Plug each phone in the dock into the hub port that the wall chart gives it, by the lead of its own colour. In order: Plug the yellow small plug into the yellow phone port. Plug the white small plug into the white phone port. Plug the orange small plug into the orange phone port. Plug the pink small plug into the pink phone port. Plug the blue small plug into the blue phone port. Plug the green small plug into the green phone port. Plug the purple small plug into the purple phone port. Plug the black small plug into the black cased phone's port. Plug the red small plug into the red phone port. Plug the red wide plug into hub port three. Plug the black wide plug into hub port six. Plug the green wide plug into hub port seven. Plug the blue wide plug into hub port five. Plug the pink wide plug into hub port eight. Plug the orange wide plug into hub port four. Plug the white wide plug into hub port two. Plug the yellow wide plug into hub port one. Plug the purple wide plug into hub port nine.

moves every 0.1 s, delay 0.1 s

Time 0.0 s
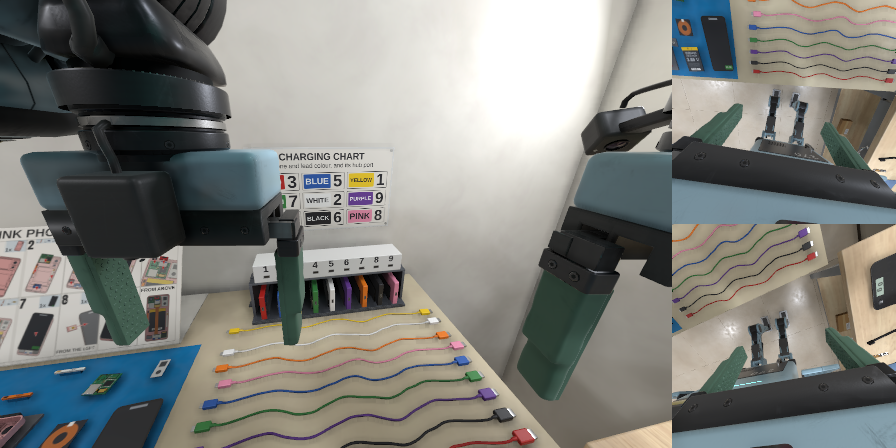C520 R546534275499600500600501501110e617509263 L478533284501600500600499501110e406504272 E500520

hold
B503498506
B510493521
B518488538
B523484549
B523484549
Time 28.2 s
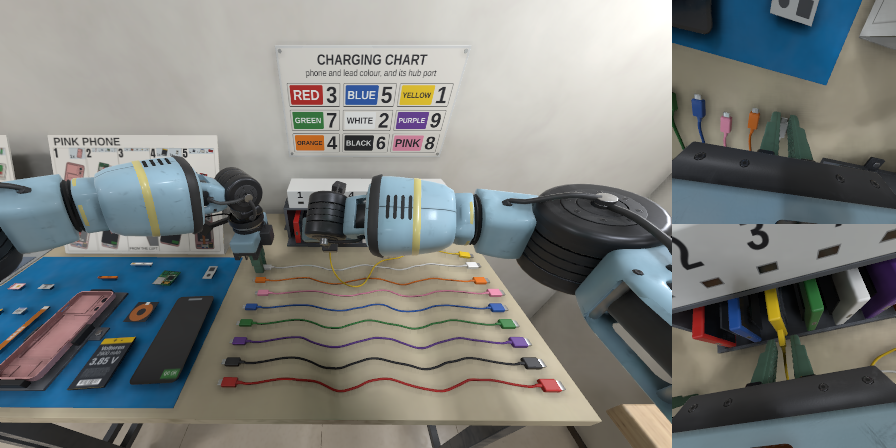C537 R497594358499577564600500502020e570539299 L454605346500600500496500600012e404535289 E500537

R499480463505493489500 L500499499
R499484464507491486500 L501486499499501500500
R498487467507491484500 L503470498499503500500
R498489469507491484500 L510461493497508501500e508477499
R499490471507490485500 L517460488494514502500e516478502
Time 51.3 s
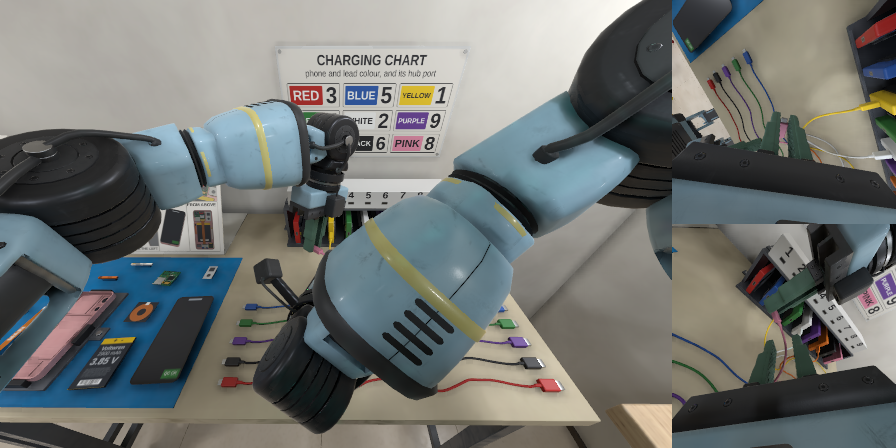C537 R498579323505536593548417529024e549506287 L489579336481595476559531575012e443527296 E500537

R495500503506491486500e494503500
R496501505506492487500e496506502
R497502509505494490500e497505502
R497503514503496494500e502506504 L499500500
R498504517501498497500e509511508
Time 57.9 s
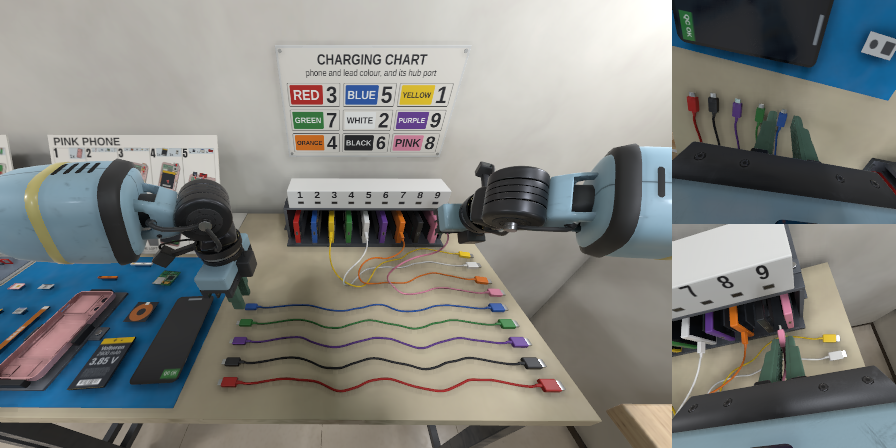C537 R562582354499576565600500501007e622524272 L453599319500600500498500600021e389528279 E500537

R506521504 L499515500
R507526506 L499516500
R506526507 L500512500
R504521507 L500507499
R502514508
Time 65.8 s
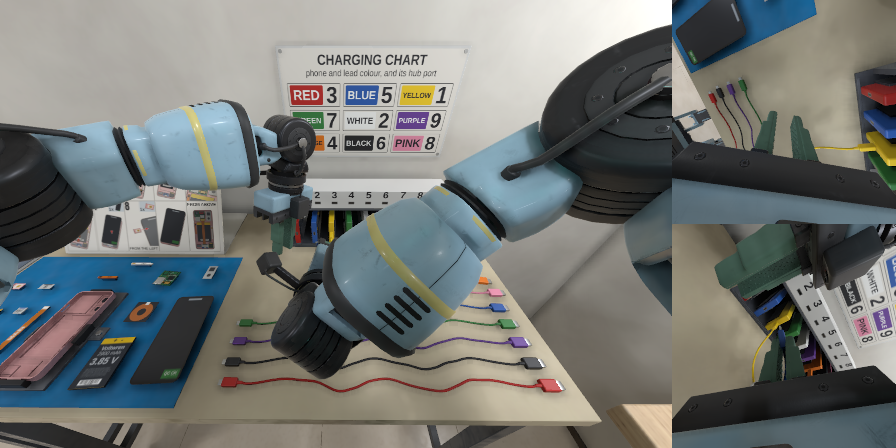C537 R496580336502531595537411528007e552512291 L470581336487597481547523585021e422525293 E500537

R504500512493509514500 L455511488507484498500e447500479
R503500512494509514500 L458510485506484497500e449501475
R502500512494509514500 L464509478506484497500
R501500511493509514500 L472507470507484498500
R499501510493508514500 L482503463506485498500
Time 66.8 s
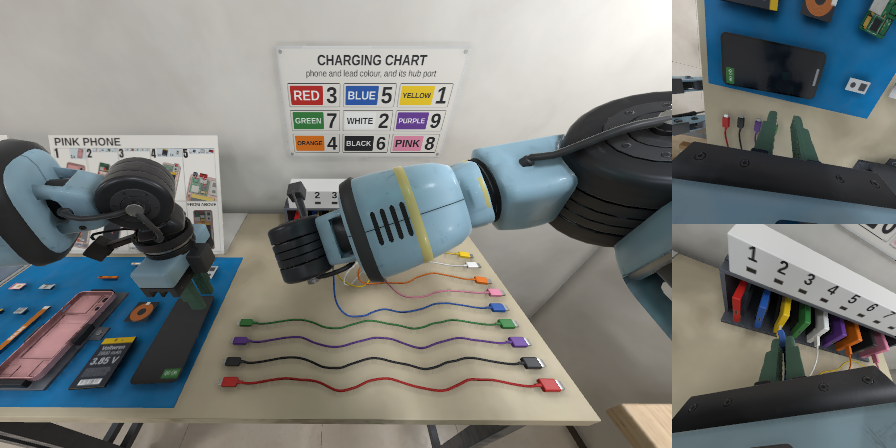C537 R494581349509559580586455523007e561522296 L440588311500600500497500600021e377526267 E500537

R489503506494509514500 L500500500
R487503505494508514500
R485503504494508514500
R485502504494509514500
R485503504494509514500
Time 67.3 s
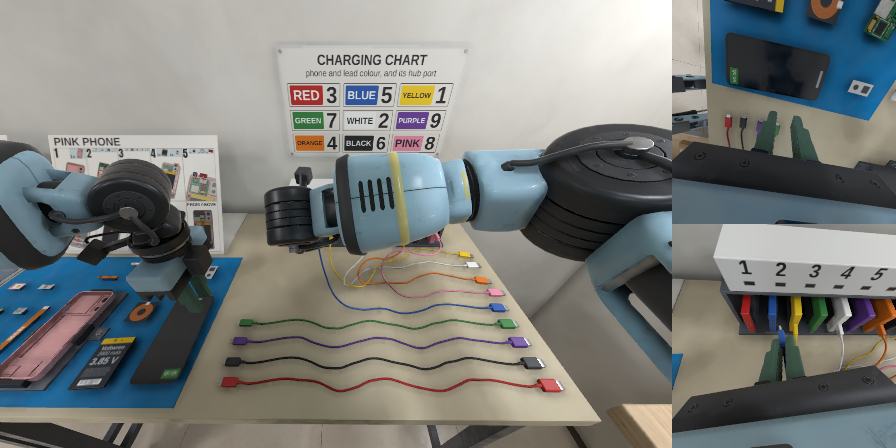C537 R488582351505569572597479513007e560527297 L440588311500600500498500600021e377526267 E500537

R487502504494507512500
R491502503496505508500
R494501501498503505500
R497500500499502503500
R498500500
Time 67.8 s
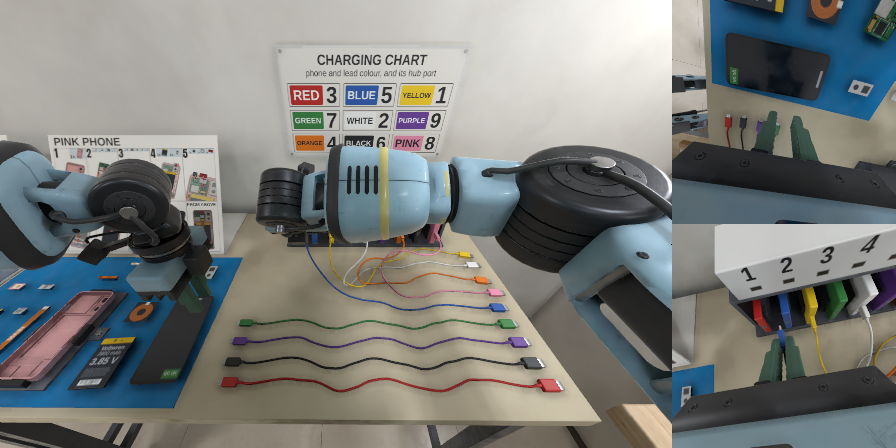C537 R482583353499576565600499502007e556531297 L440588311500600500498500600021e377526267 E500537

hold
hold
hold
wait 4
R503511502
R506521505
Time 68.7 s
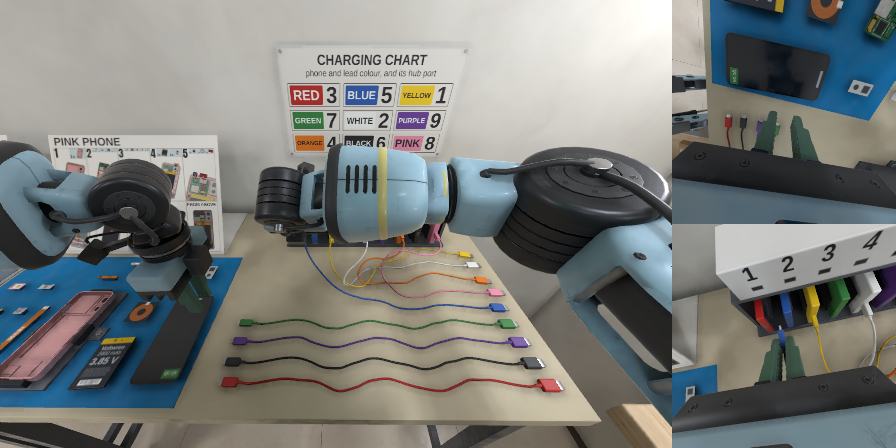C537 R482583353499576564600500501007e556531297 L440588311500600500498500600021e377526267 E500537

R507527507
R506525508
R504521508
R503514508
R501508509
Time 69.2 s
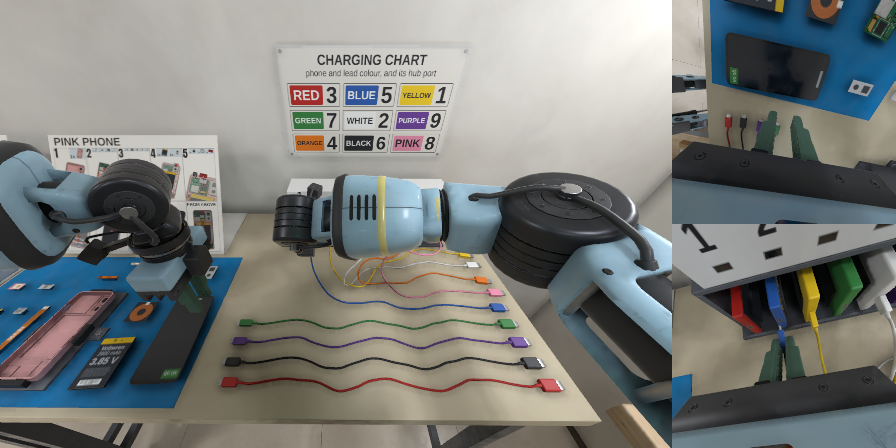C537 R485596357499577564600500501007e557538298 L440588311500600500498500600021e377526267 E500537

R500503510
R500502509
R500501509
R501501510
R502502513 L500501501
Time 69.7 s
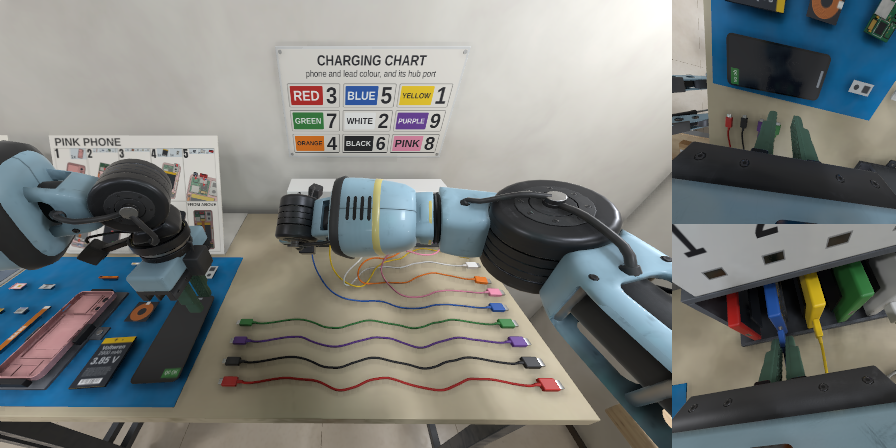C537 R485597361499577564600500502007e555540299 L440588311500600500498500600021e377526267 E500537

hold
hold
R502501505
R502500502
hold
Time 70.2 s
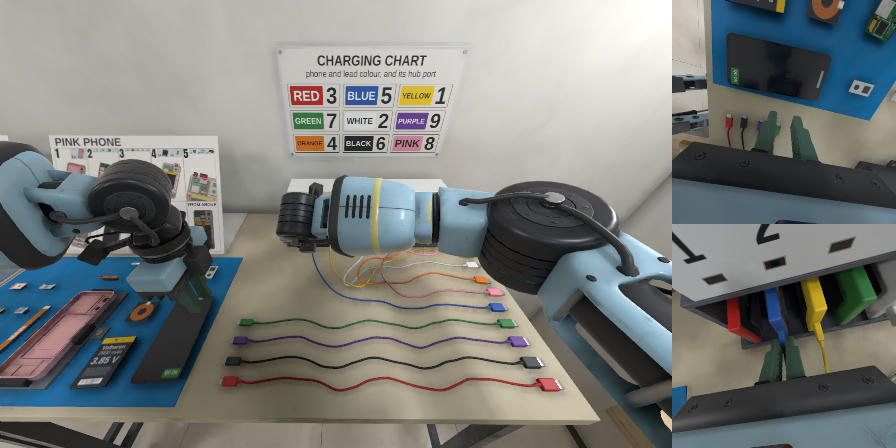C537 R485597362499577564600500502007e555541299 L440588311500600500498500600021e377526267 E500537

R501500502 L500500500
hold
hold
R501500502500500500513
hold
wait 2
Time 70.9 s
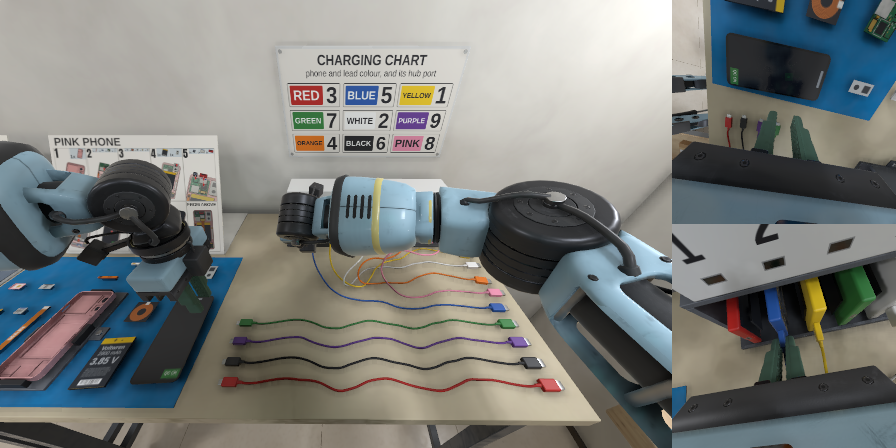C537 R485597362499577564600500502007e556540299 L440588311500600500498500600021e377526267 E500537

hold
hold
R500498498
R500489488
R501480478501499499504 L501501500
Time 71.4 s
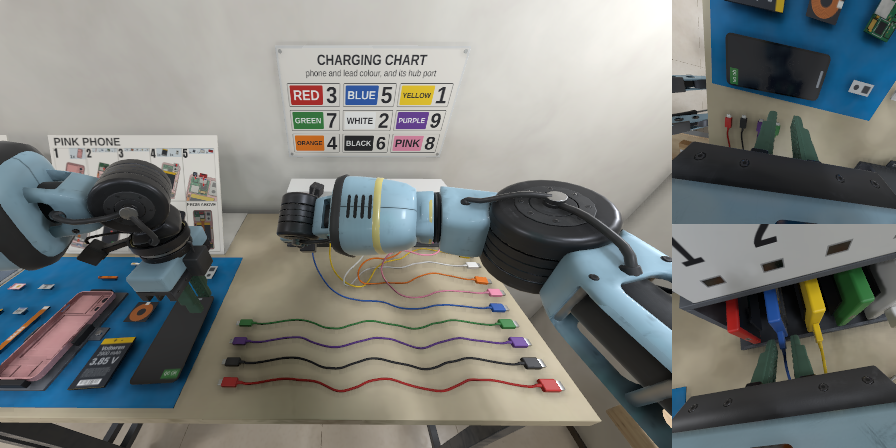C537 R485597361499577564600500501020e556540298 L440588310500600500498500600021e377526267 E500537

R507478471504496494500 L509507500
R513479469506493488500 L517515499e513498513
R515483472506491486500 L523521500e516501517
R516487476506491485500 L524521500
R515489478507491484500 L519518500
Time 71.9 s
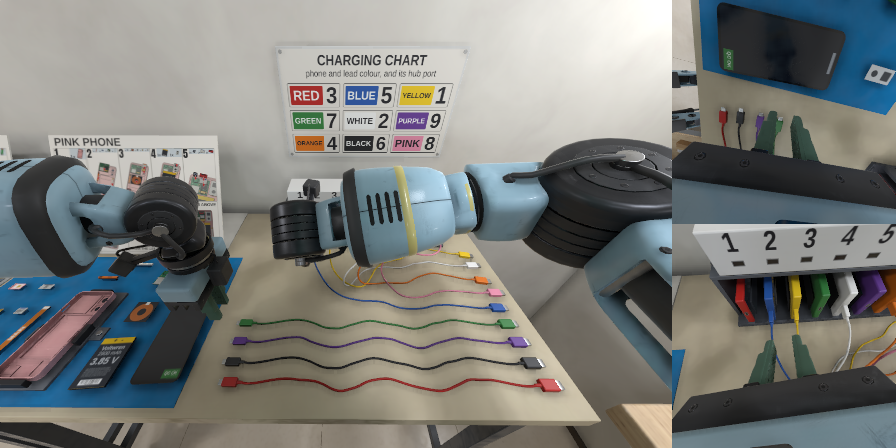C537 R491586346504570571598482512024e562529298 L448596311500600500498500600021e381526272 E500537

R513489480507490485500 L512511500
R511491481507490485500 L506505499
R509493483507491485500
R505494485506491485500
R503494487506491485500
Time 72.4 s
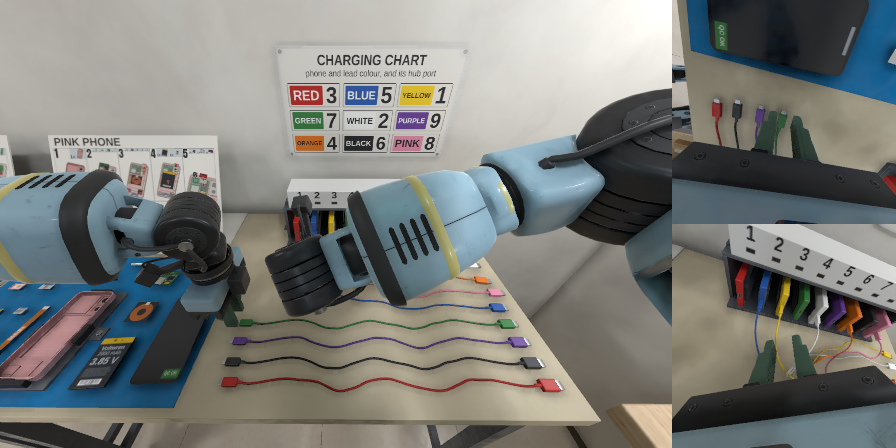C537 R497581336508558581585453525024e564520295 L453600311500600500498500600021e386528276 E500537

R502496488507491485500
R500497489507491485500
R499497491507491485500
R498498492507490485500
R497498492507490485500
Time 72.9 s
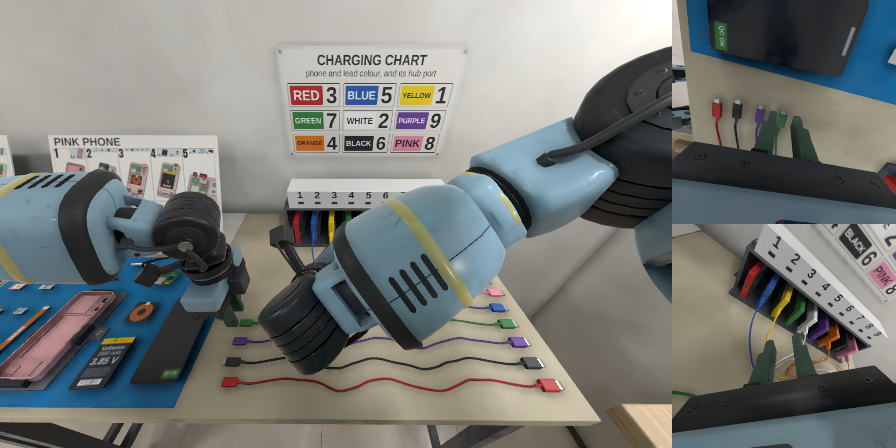C537 R498579329507542590560426530024e557513292 L453600311500600500498500600021e386528276 E500537

R496499492507491485500
R495499493507491485500
R495499493507491485500
R496498493506491486500
R496499493506492487500
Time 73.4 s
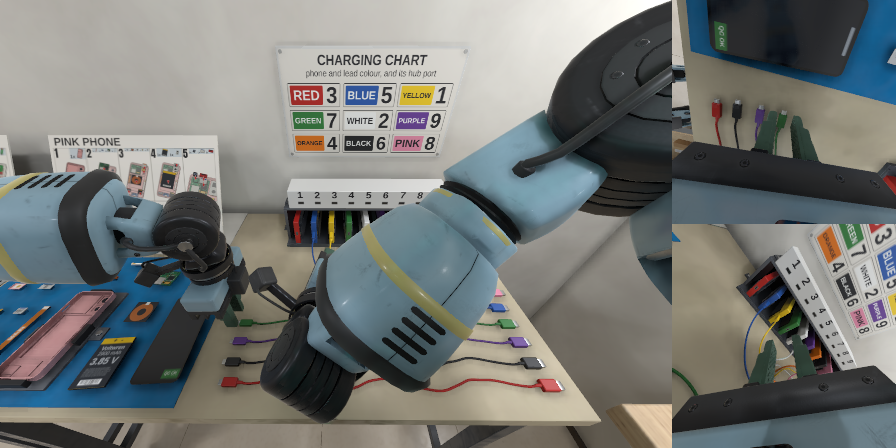C537 R496579325500529596531409527024e548508288 L453600311500600500498500600021e386528276 E500537

R497500495505494490500
R498500497503496494500
R499500498501498497500
R500500499
hold
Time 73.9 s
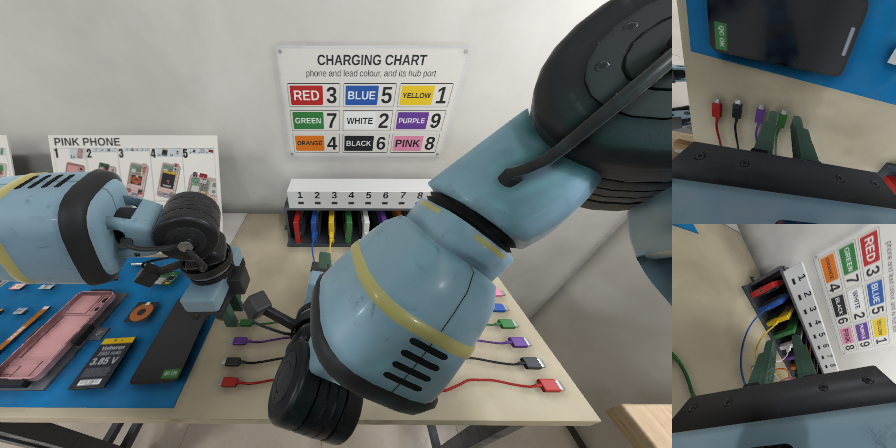C537 R495579323496524597519405524024e544507286 L453600311500600500498500600021e386528276 E500537

hold
hold
L501508500
L501515500
L500516500500501500500
L500512500
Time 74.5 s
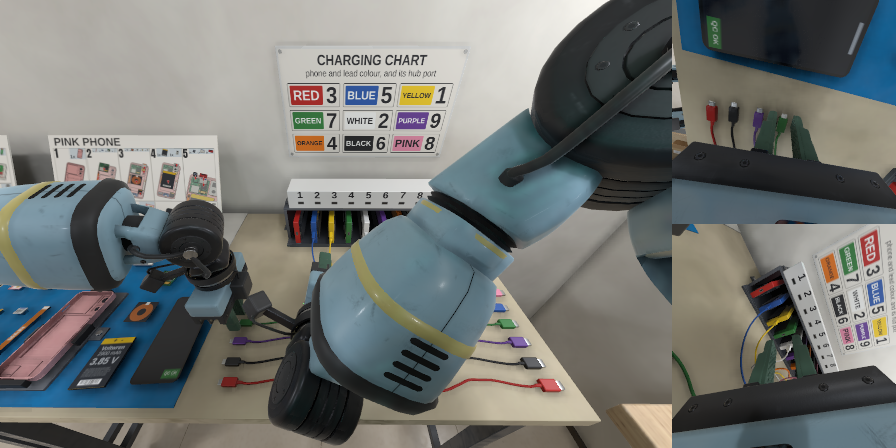C537 R495579323496524597519405524024e544507286 L453604311500600500498500600021e386530277 E500537

L500507500
hold
hold
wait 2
L500501500500500500479
hold
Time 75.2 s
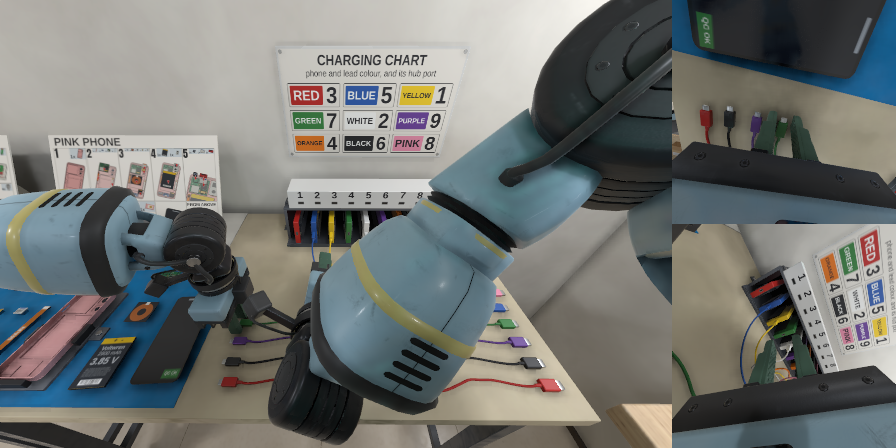C537 R495579323496524597519405524024e544507287 L453606311500600500498500600021e386531277 E500537

hold
hold
L500493501
L501480503499501500500e503488499
L504472513497506501500
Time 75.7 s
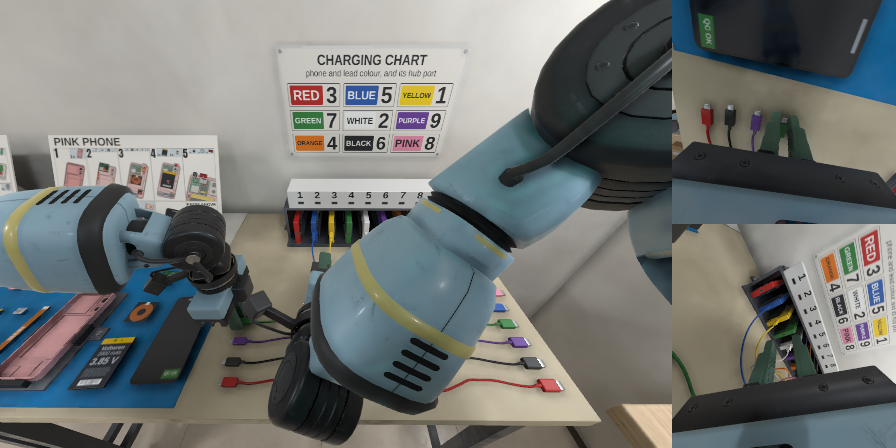C537 R495579323496524597519405524024e544507286 L453604311500600500499500600012e386531277 E500537

L509475526495512502500
L514480534493516503500
L519482536492517503500
L525482533493517503500
L532481529493517503500
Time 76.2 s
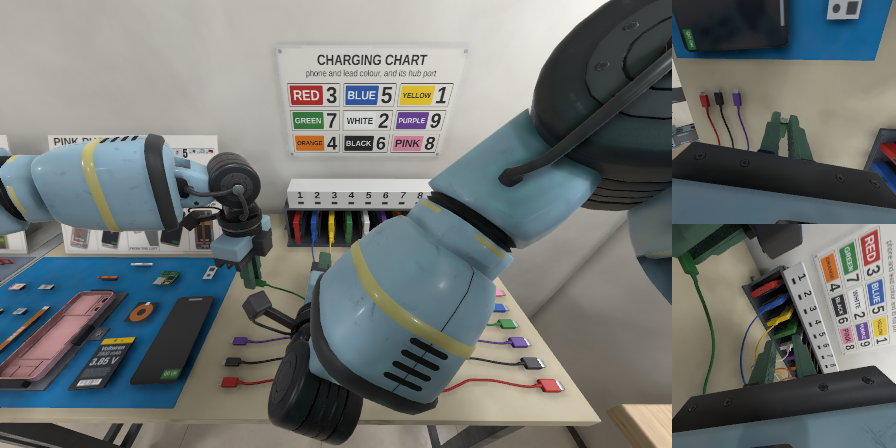C537 R495579323496524597519405524024e544507286 L460591326495599489523512596012e399526285 E500537

L537480526493517503500
L542480524494516502500
L542482516494516502500
L540486505494516502500
R500500503 L532491497495513502500
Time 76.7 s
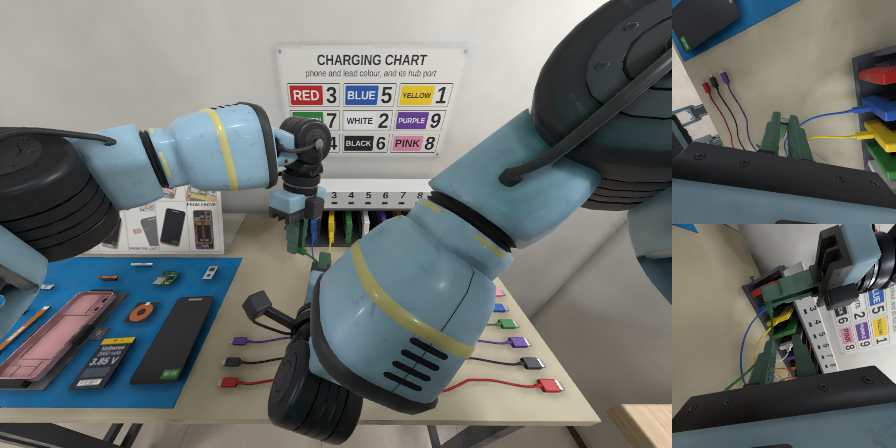C537 R495579323496524597520405524024e544507286 L481581337485596479551526582012e431527295 E500537

R499502509 L521496492496509502500
R499504513 L510499492498505501500
R499504514 L503500496
R500503514 L500500499
R500503512
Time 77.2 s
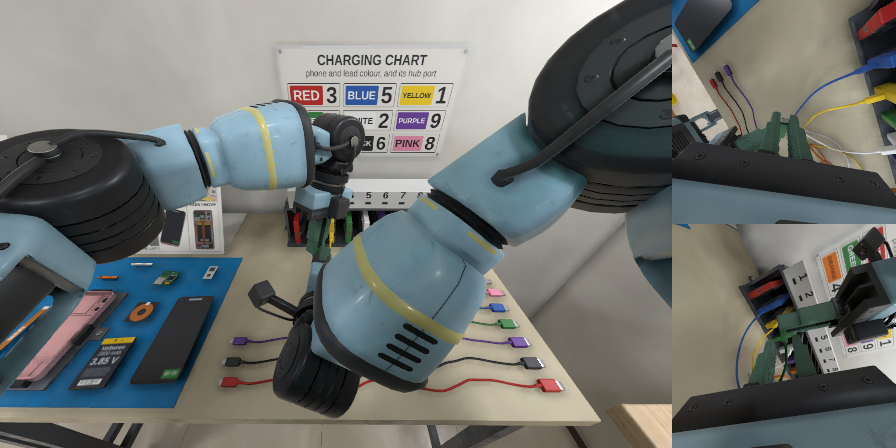C537 R495580329496524597519405524024e545508287 L490579335480595476560531574012e444527296 E500537

R500502508
hold
hold
R500500500500500500476
hold
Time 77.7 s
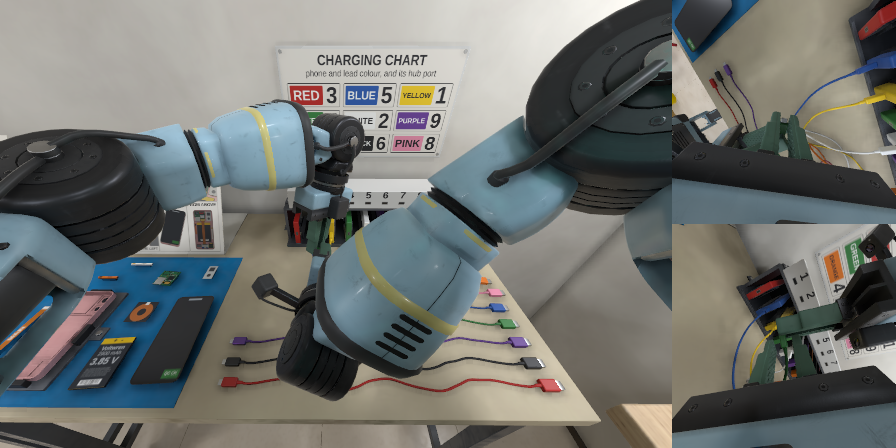C537 R495581332496524597520405524023e546509288 L490579335480595476560531574012e444527296 E500537

hold
hold
L500499500500500500510
L500499500500500500509
hold
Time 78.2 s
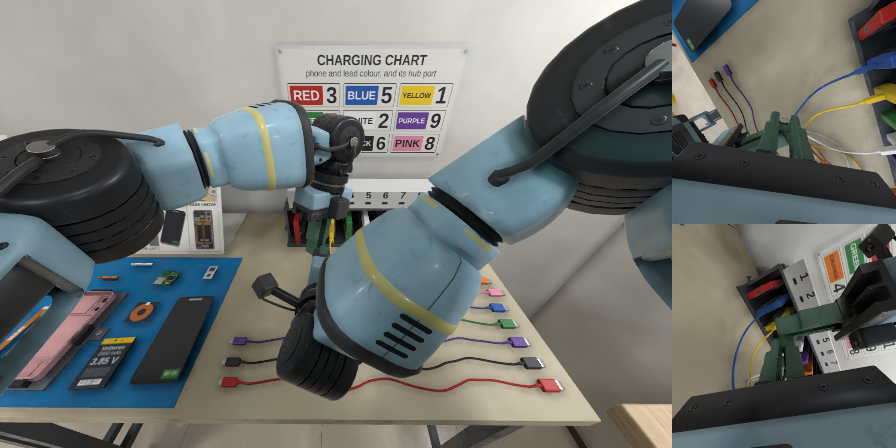C537 R495581332496524597520405524007e546509288 L490579335480595477560531574021e443527296 E500537

hold
L499500501
L494498506
L489496511
L489496512
L492497509
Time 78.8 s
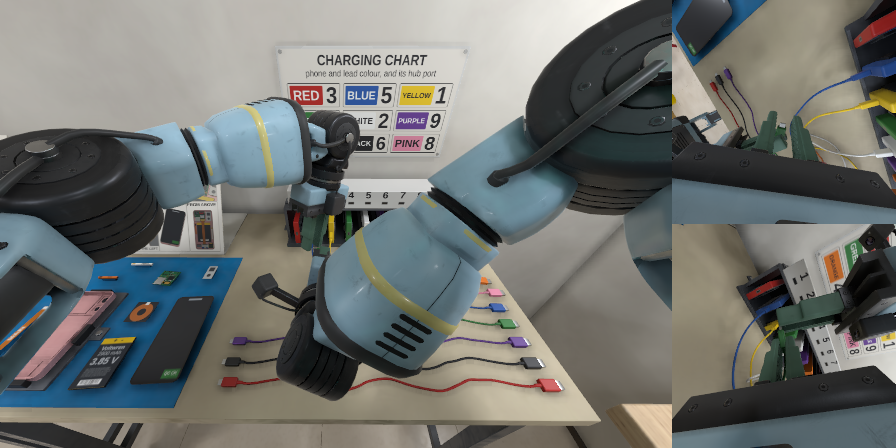C537 R495581332496524597520405524007e546509288 L487578337480595476560531574021e443527296 E500537

L496499504
hold
hold
hold
hold
R502501502498502504500 L490504497502496499500e483494500
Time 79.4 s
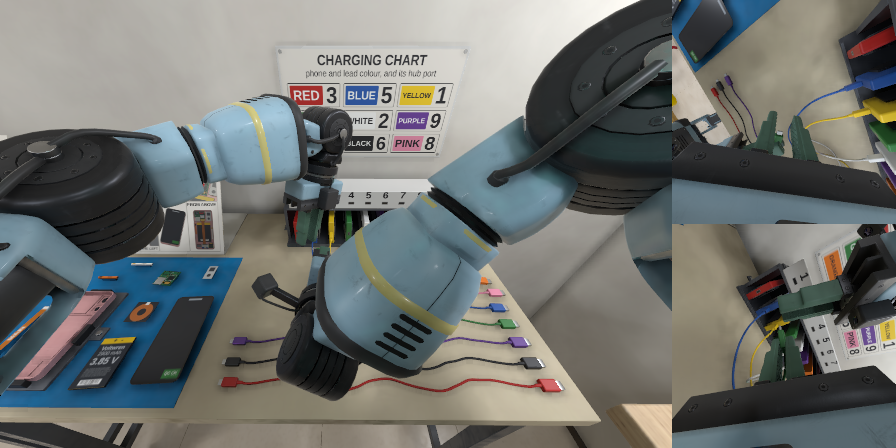C537 R494581332496524597520405524007e546509288 L485577339480595476560531574021e443527296 E500537

R503501505496505508500 L480508493504490498500
R504501508495507511500 L471512489506486498500
R505501509494508513500 L467515487507484498500
R506501510493509514500 L466515486507483497500
R506501509493509514500 L467515485507482497500
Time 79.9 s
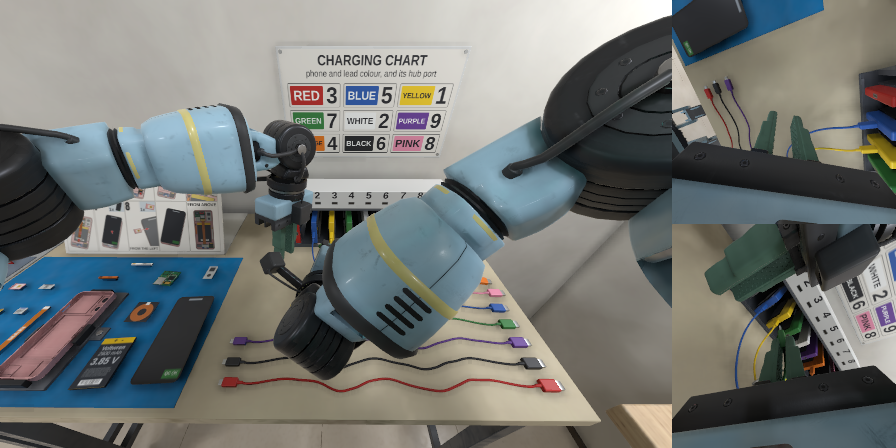C537 R497581336503534594542414529007e552511291 L470584334489598484540519590021e417525292 E500537

R506501509494509514500 L468516480507482497500
R505501509494509514500 L470517474507483497500
R505501510494509514500 L476518465506484498500e456501477
R505502510493509514500 L482519458506485498500e462499476
R505501509493509514500 L488518455505487498500
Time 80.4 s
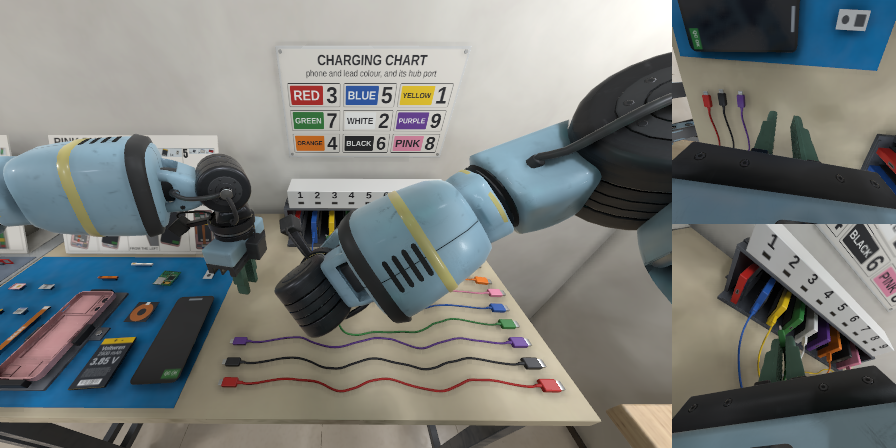C537 R499582341508545589566431530007e559514293 L456593320497600494513507599021e396526283 E500537

R505500509494509514500 L493516456504489498500
R505502509494509514500 L496512466503492499500
R505502509493509514500 L497508478501495500500
R505501509493509514500 L499504490500498500500
R504501509494509514500 L500501497
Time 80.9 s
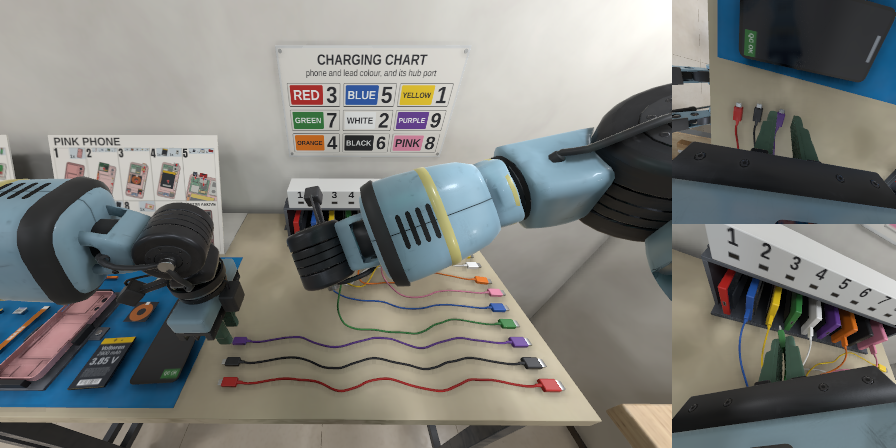C537 R502582346509559580586455524007e567518294 L453600302500600500497500600021e384527274 E500537

R504501509494509514500
R504502508493508514500
R504501509494508514500
R503501509494509514500
R503501508494509513500
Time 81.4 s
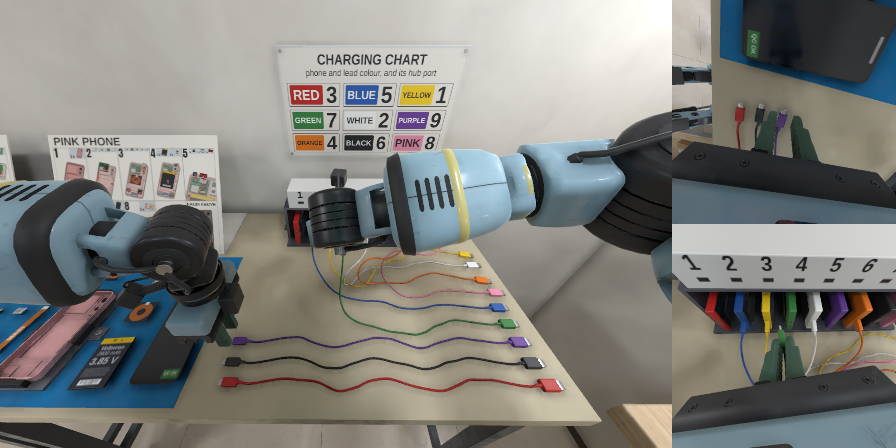C537 R504582351504570571598482512007e573523295 L453600302500600500497500600021e383527274 E500537

R503500508494508512500
R502500505496505509500
R501500503498503505500
R500500501499501502500
R500501501499501501500
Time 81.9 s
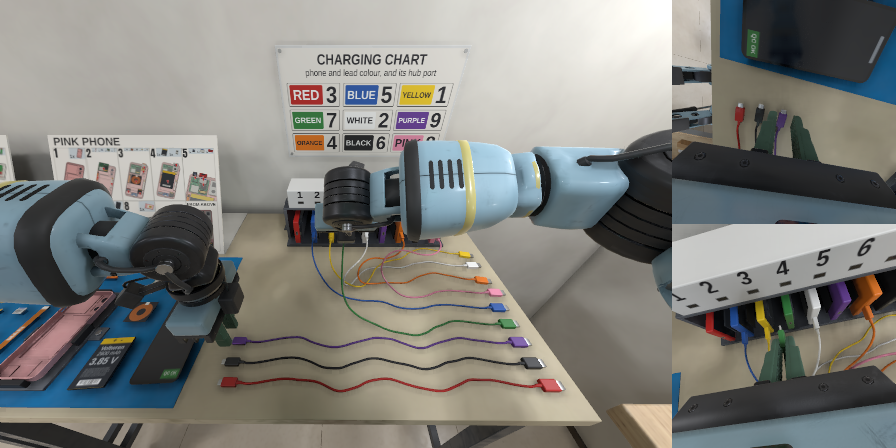C537 R504582354499576565600499502007e577526296 L453600302500600500497500600021e383527274 E500537

hold
hold
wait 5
R503510501 L500508499
R506521503 L500515499500501500500
R507527506 L500516500500502500500
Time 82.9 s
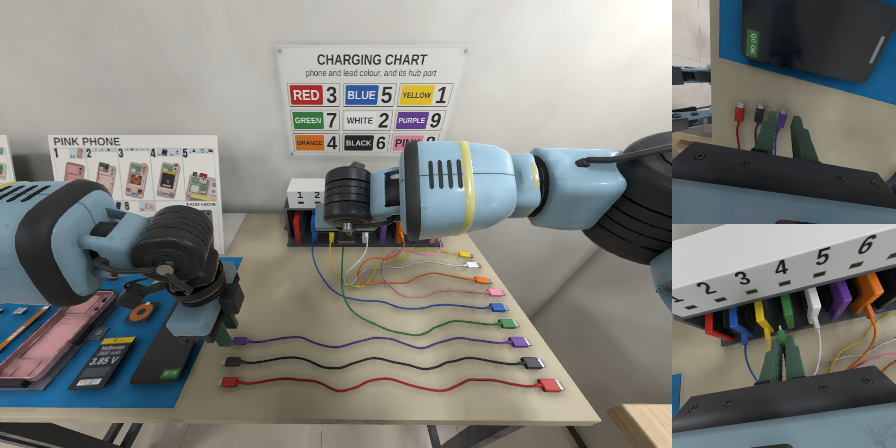C537 R505584354499577564600500501007e578528296 L453601302500600500497500600021e384528274 E500537

R507526507 L500512500
R505521507 L500507500e500501501
R503514508 Le500498500
R501507509
R501504508
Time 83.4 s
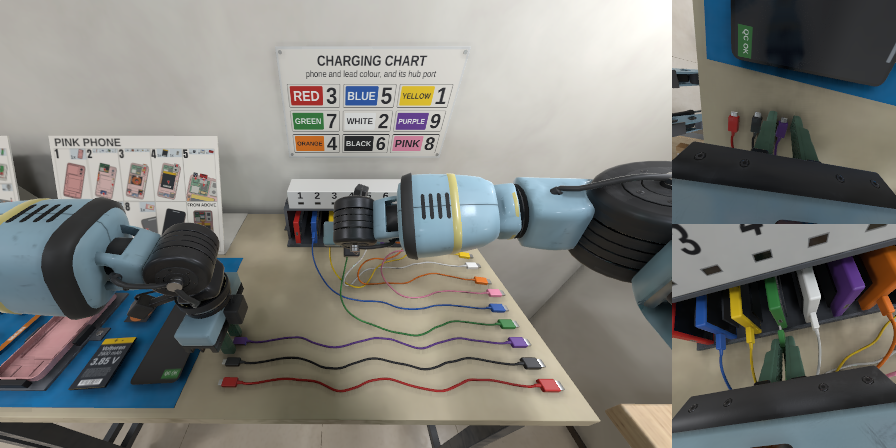C537 R508596358499577564600500501007e579535297 L453606302500600500499500600021e384530275 E500537

R500501509
R500502509
R500502510 L500501500
R501502513 L500501500500500500497
hold
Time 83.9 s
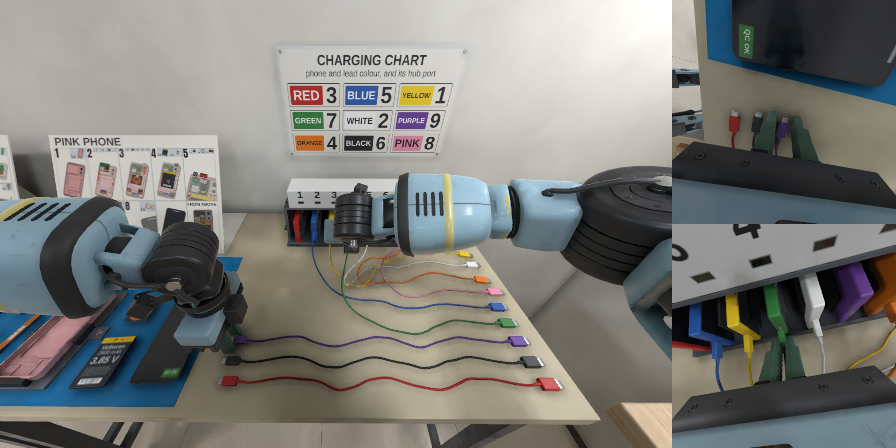C537 R508597361499577564600500501007e577536298 L453606302499600500499500600021e384530276 E500537

hold
R501501506
R501501502
R501500502
hold
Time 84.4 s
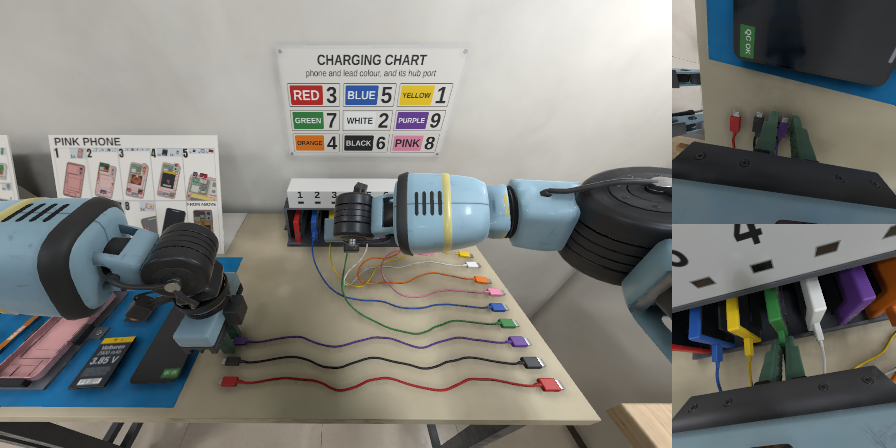C537 R508597362499577564600500501007e577536298 L453606301500600500499500600018e384530275 E500537

hold
R501500502501500500513 L499501501500500500482
hold
L500501501
hold
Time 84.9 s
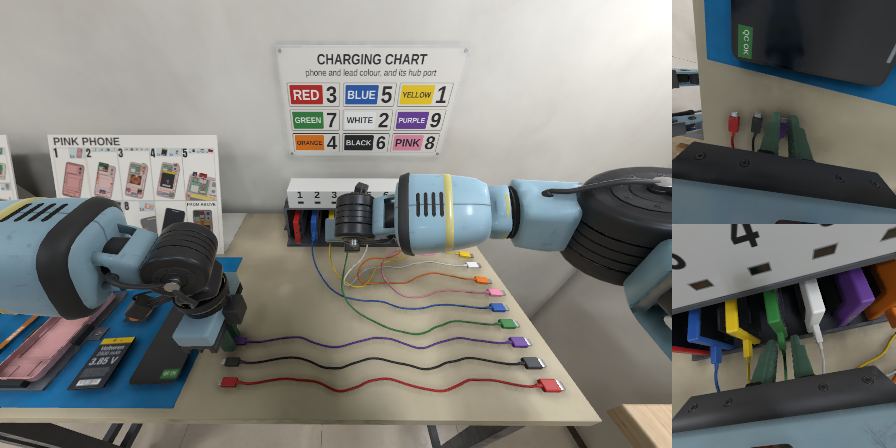C537 R508597362499576565600500502020e578536298 L453606302500600500499500600012e384530275 E500537

R499498497 L500499500
R499490488 L500488501499500500500
R499481477500499499504 L501477506499501500500
R495477468503496494500 L504475520498506501500
R491479463505493489500 L508480535495511502500
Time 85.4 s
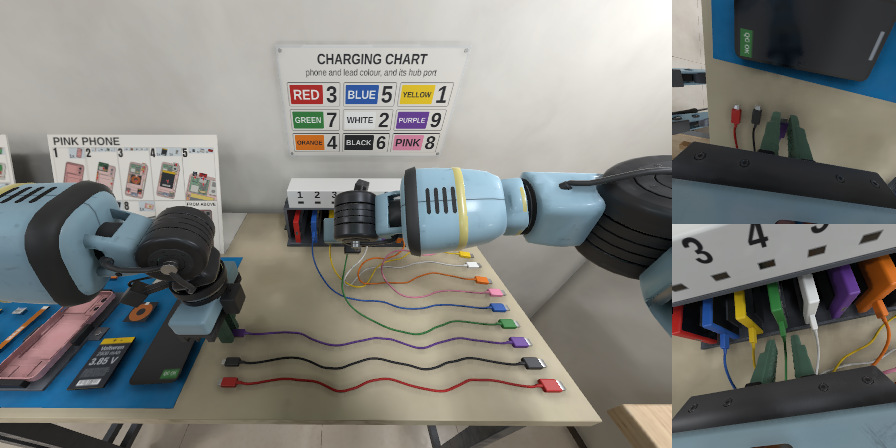C537 R508592355499576565600498503024e579533297 L453599304500600499500501600012e384528274 E500537

R489484464506492486500 L511484543494513502500e530493521
R489488467507491484500 L513486545494514502500
R489489469507490484500 L518485541494515502500
R489490471507490485500 L524485537494515502500
R490490475507490485500 L531483531495515503500
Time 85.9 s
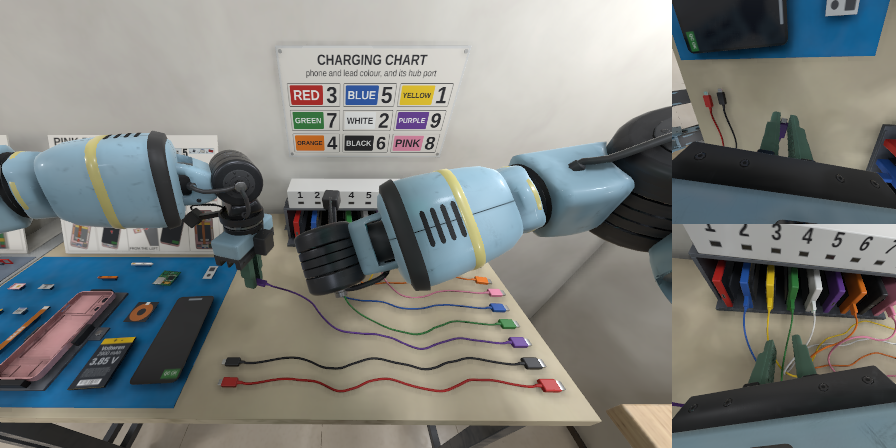C537 R502584336507566575594470518024e572522295 L461590326494599488526513596012e400526285 E500537

R491492479507491485500 L536482526494515503500
R493494483507491485500 L539482522494515502500
R494495487507490485500 L539483517494514502500
R495495490507490485500 L537486507495514502500
R495496492506491485500 L532492496495513502500
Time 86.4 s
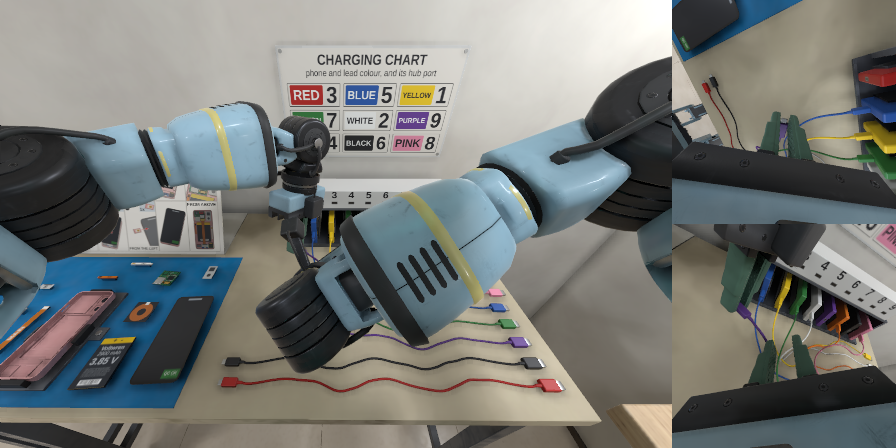C537 R498580326508552585577442528024e561515293 L481580338485597479550526582012e431526295 E500537

R495497493507491485500 L521496492496510502500
R496498495507490485500 L513498492498506501500
R497498497507490485500 L506500495
R497498498507491485500
R497498499507491485500
